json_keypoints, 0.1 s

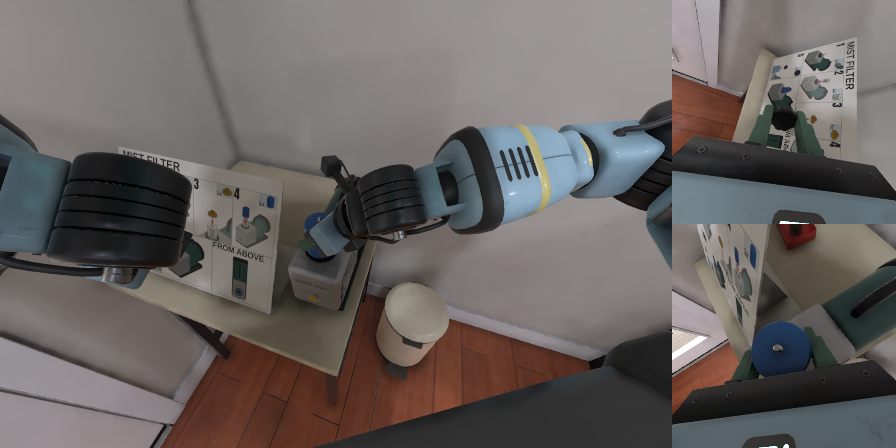R 506 -43 953, 51 41 -76, 62 -79 0, 55. L 471 197 1039, 58 46 -67, 80 -46 38, 30. Base. Head -12 46. Camera 196 -17 1303, 68 -14 -72, -21 -98 0
{"right": {"points": [444.4, -91.6, 1044.2, 482.5, -13.4, 953.4, 529.0, -72.4, 953.2]}, "left": {"points": [401.8, 142.3, 1120.2, 491.7, 185.7, 1048.9, 451.3, 208.6, 1029.7]}, "base": [0.0, 0.0, 0.000], "head": [-0.209, 0.803]}

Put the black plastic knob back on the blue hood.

{"right": {"points": [444.3, -91.6, 1044.2, 476.0, -5.1, 953.5, 535.4, -80.7, 953.2]}, "left": {"points": [401.8, 142.3, 1120.1, 487.8, 187.9, 1047.1, 455.2, 206.4, 1031.5]}, "base": [0.1, -0.1, 0.000], "head": [-0.210, 0.801]}
